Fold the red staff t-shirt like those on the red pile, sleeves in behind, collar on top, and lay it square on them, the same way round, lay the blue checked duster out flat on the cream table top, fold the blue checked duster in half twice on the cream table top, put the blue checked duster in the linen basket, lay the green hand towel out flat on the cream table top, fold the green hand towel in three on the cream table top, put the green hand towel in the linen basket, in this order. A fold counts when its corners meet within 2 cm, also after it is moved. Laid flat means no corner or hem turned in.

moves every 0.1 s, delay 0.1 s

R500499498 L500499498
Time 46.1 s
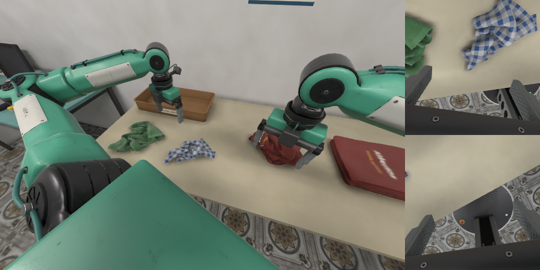C546 R555581310499600499580500440110e633539261 L470589364500600500580500440110e381552341 E537547

E491501
E467502
E433504
E400506
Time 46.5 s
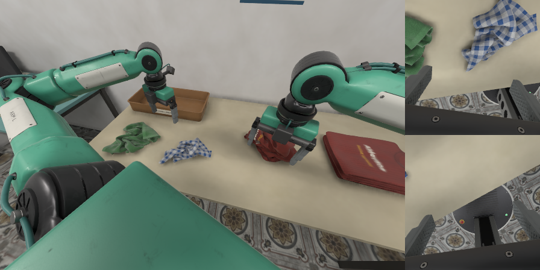C547 R549581313500600499584500446110e631539270 L460589361500600500584500446110e374552332 E533547

E376508
E367509
E373508
E394507
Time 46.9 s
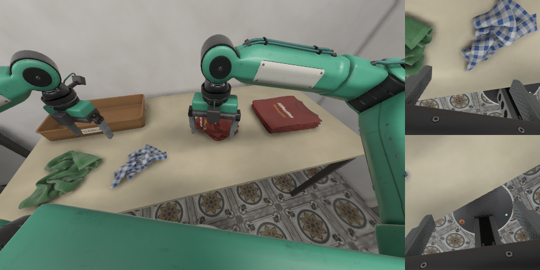C549 R504581326500600499600500495110e596538329 L403588324500600500600500495110e343551256 E503549

E428505
hold
hold
hold
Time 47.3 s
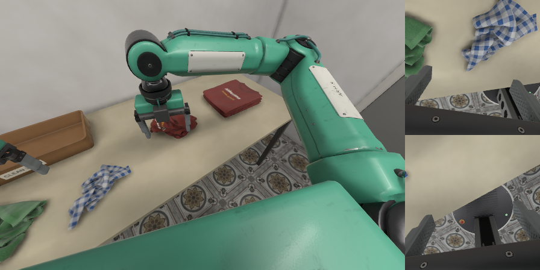C550 R476580322500600499597500525110e563538353 L381588289500600500597500525110e344551206 E486550

hold
hold
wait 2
B501496504
B503486513
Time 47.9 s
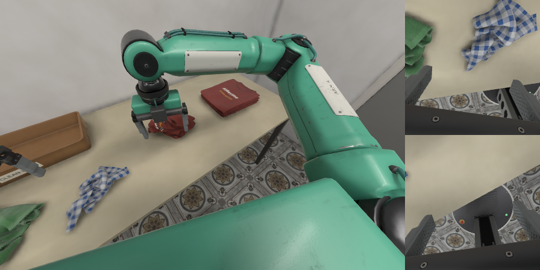C550 R475580322500600499596500526110e562538353 L380588288500600500596500526110e344551205 E485550

B506473525
B509461536
B511451546
B513444553
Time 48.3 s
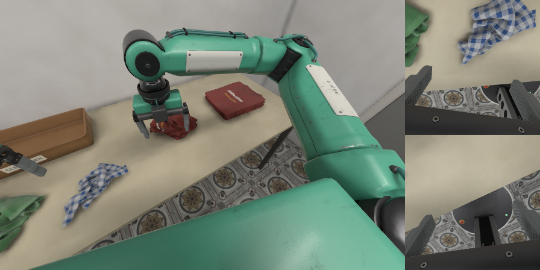C550 R476580322500600499597500526110e563538352 L381588289500600500597500526110e342550207 E485550

B515440557
B516440556
B514443554
B512450548
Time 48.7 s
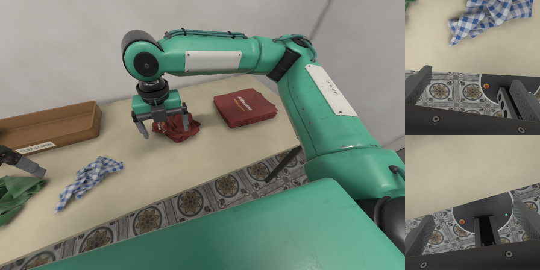C550 R475580322500600499596500526110e562538351 L380588288500600500596500526110e341551207 E485550

B510459539
R499499498 L499499498 B507470529
B504483517
hold
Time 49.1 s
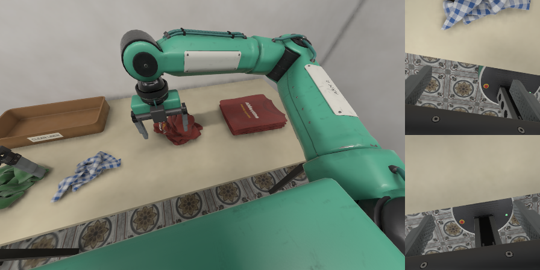C550 R475580322500600499596500526110e561538352 L380588288500600500596500526110e342551205 E485550

hold
hold
hold
hold
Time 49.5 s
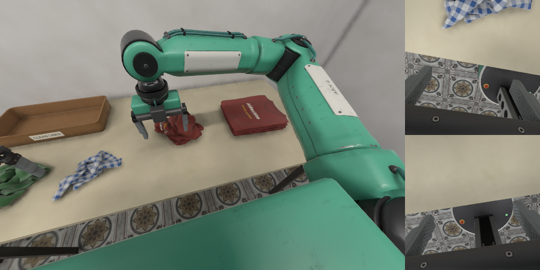C550 R475580322500600499596500526110e562538354 L380588288501600500596499526110e345551205 E485550

R513500505
R522501510
R533501515
R541502520
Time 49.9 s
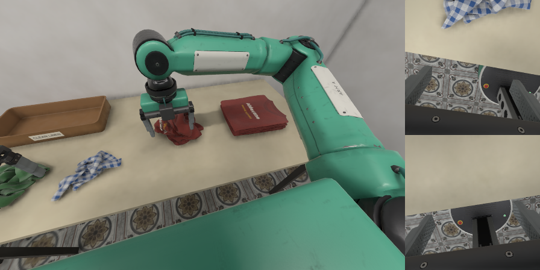C550 R481581325500600499596500526110e567539353 L380588288500600500596500526110e344551205 E485550

R545502522
R545502522
R544502521
R544502521
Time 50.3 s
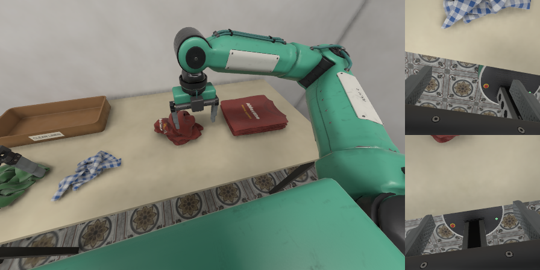C550 R499582335500600499596501526110e587543351 L380588288500600500596500526110e344551204 E485550

R544502521e545507484
R545503521e543504481 L501499499
R545503521501501500500e542505479
R544502522
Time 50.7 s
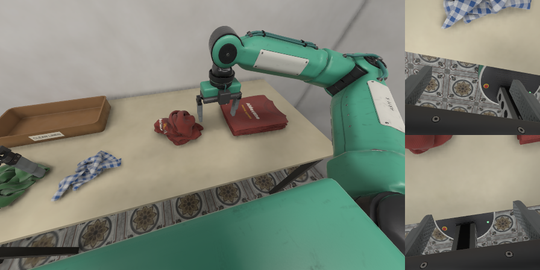C550 R518583344500600499597500526110e607546344 L380588288500600500596500526110e344551204 E485550

R544502522
R543502521
R541502520
R538502518
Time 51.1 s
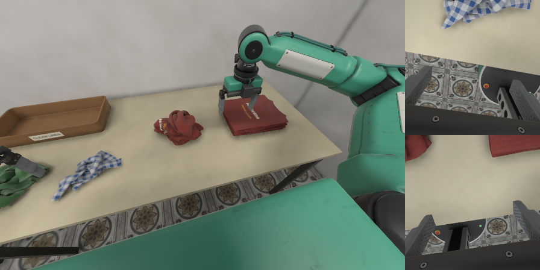C550 R536584354499600500597501526110e624549334 L380588288500600500596500526110e344551204 E485550

R531501515
R522500511
R512500505
hold
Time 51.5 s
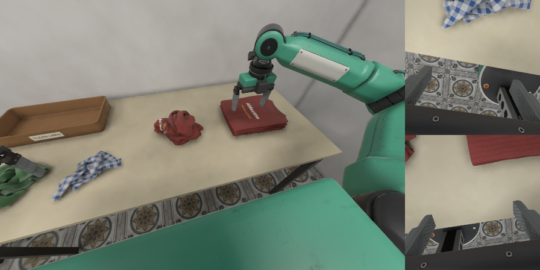C550 R548585361499600500597501526110e632551327 L380588288500600500596500526110e344551204 E485550

hold
hold
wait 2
R500499498
hold
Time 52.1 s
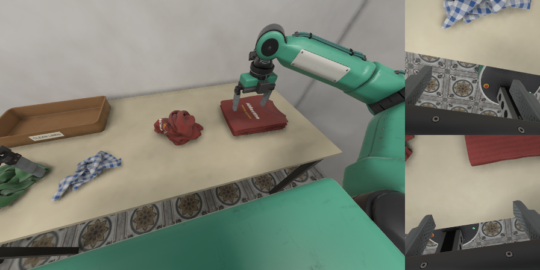C550 R548585361500600500597500526110e633552326 L380588288500600500596500526110e344551204 E485550

hold
hold
E508499
E529496
E552493
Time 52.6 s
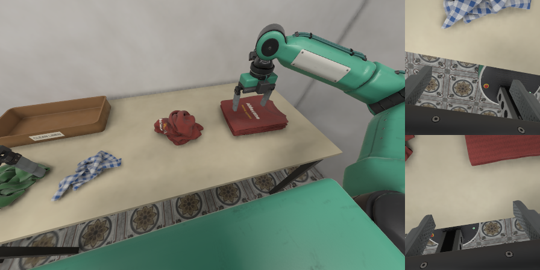C550 R549585360500600500597500525110e633551326 L380588289500600500597500526110e344551205 E485550

E561492
E548493
hold
hold
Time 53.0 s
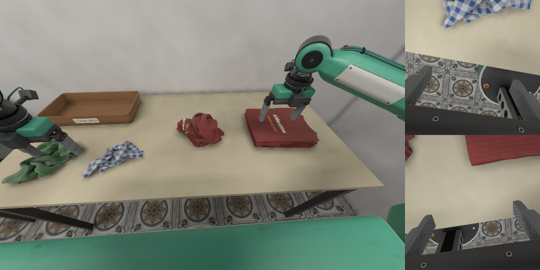C548 R575586347500600500600500503110e650552295 L395588314500600500600500504110e341551240 E498548

hold
hold
hold
hold
L508501507500504500500
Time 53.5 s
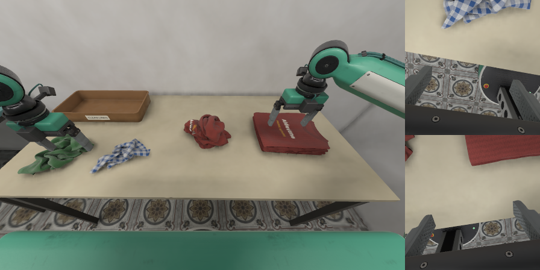C548 R579586344500600500600500499110e652552289 L398588318500600500600500500110e341552246 E500548

L517504517500508500500
L525506527500511500500
L531507533500514500500
R501499499 L533507535501516500500
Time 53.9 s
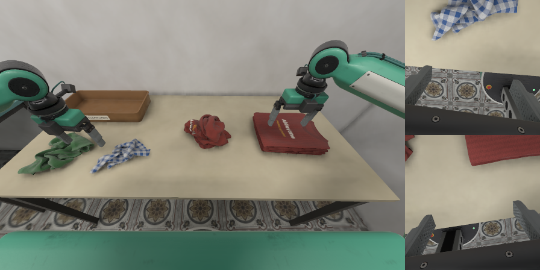C548 R579586344500600500600500499110e652552289 L406591327500600499599500487110e343544256 E500548

L534507535501516500500e521471548
L534507535501516500500e524475548
L533507535501516500500e526481547
L533508535501516499500e528486546
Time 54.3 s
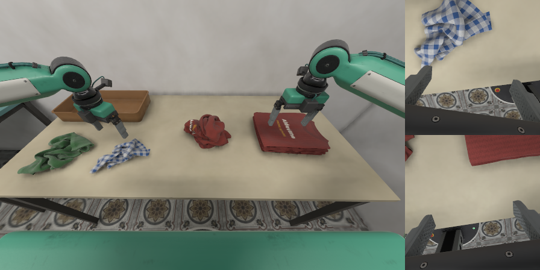C548 R579585344500600500600500499110e652552289 L420594342500600499593500464110e352532276 E500548

L533508535501516499500
L533508535501516500500
L533508536501516500500
L534508536500516500500
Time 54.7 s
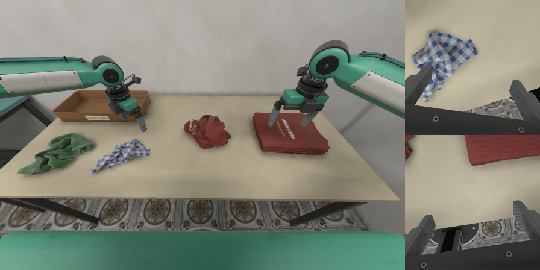C548 R579586344500600500600500499110e652552289 L433598356500600500584500445110e364528295 E500548

L533508535500516500500e536500537
L533507535501516499500e537500534
L532506535501515499500
L530507533501514500500
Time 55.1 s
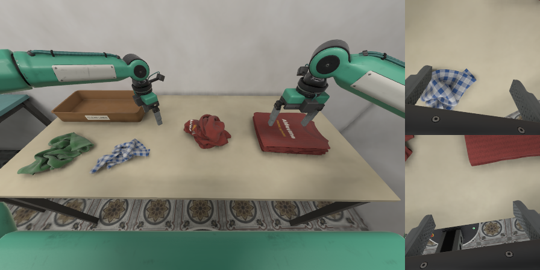C548 R579585344500600500600500499110e652552289 L449602373500600499566499425110e379527311 E500548

L528507530501514500500
L522505524501511500500
L515503517501508500500
L507501508
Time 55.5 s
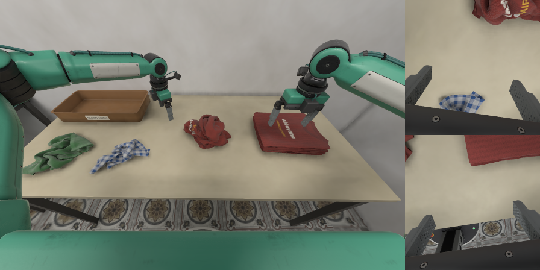C548 R579586343500600500600500499110e652552288 L460605385500600500552500414110e392531321 E500548

hold
hold
L499499499
hold
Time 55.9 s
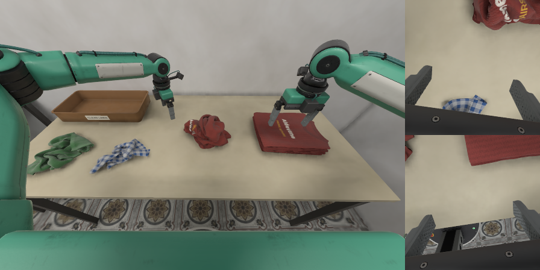C548 R579585343500600500600500499110e652552289 L461605387500600500550500413110e395532323 E500548

hold
L498499499
L498498498
hold
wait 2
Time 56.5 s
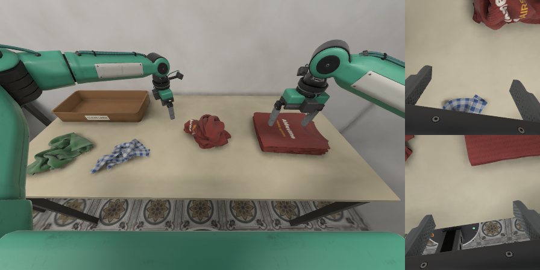C548 R579586343500600500600500499110e652552288 L461605387500600500550500413110e395532323 E500548

L504505503500498500460
R499499499 L511512507500495500460
L517520512500492500464e523509513
L521524515500490500500
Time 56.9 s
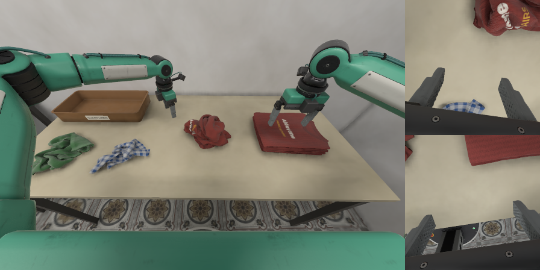C548 R579585344500600500600500499110e652552289 L463608389500600500553500415076e397533325 E500548

L523526516500490500500
L523527515501490499500
L519528513501491499500
L515530509501492500500e524519510
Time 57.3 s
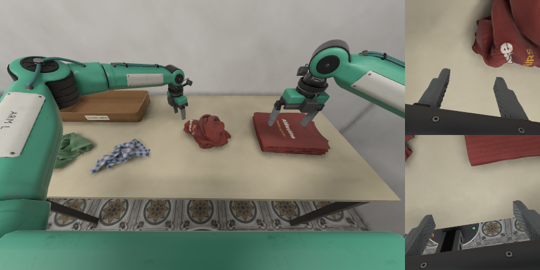C548 R579586343500600500600500499110e652552288 L474621396500600500566500425062e409540331 E500548

L509533505e519519508
L505536502e514522506
L501535500
L501532499
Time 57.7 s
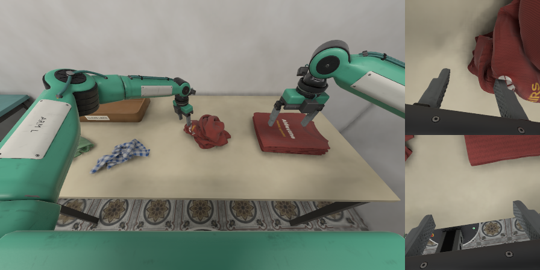C548 R579586343500600500600500499110e652552288 L478636399500600500570500429062e417548334 E500548

L501526499
L500519499
L499509499
hold
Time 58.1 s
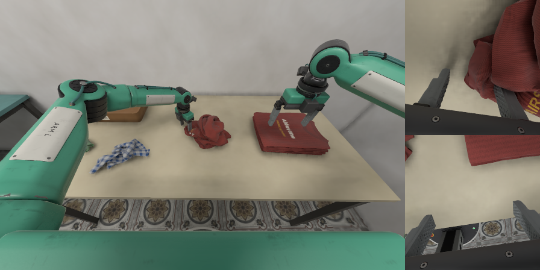C548 R579585343500600500600500499110e652552288 L478645399500600500570500429062e419555335 E500548

hold
hold
L499502499500500500460
L499502499500500500460
L498502499500500501460
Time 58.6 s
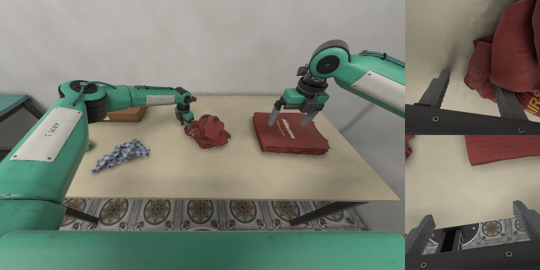C548 R579586344500600500600500499110e652552289 L479646399501600500570500429052e419556335 E500548

L497502499500500501490
L498502499500499501490
L498502499500499500490
L498502499500500500492
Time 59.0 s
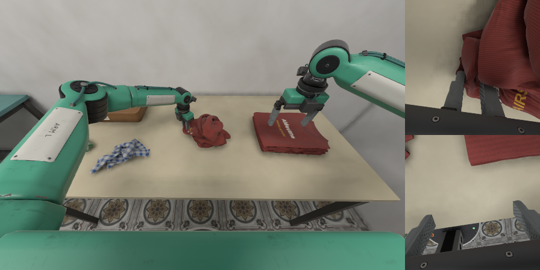C548 R579586344500600500600500499110e652552289 L479646399500600500570500429017e419556336 E500548

L498502499501500500493
L498502499501500501494
hold
hold
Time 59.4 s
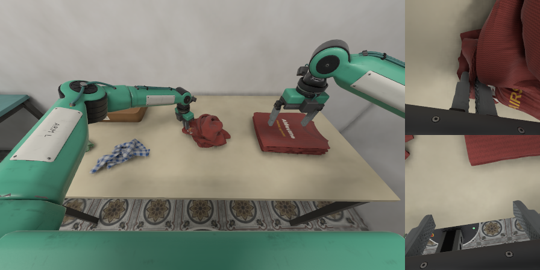C548 R579585344500600500600500499110e652552289 L479646399500600500570500429009e419556336 E500548

hold
L500491499501500499500e499493499
L502478498502500497500e495486499
L505463497504500496500e488480496
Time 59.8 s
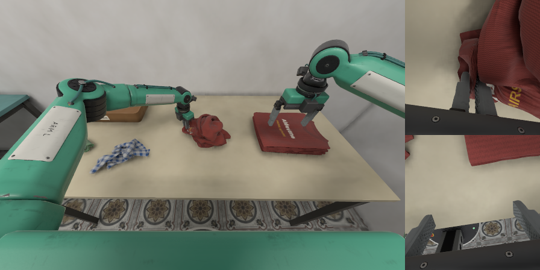C548 R579586344500600500600500499110e652552289 L479643399501600501570500429008e418555335 E500548

L507453497505500495500e487476495
L508448497505500495500e488474494
L508449496505500495500e488476493
L508450497505500494500e489477493
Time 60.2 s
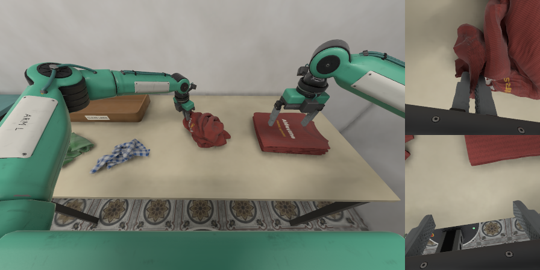C548 R579586343500600500600500499110e652552289 L482624398508599509570501429008e412544333 E500548

L508450497505500494500e491478493
L508450497505500494500e491479492
L508450496505500494500e492481492
L508449497505500495500e493482492
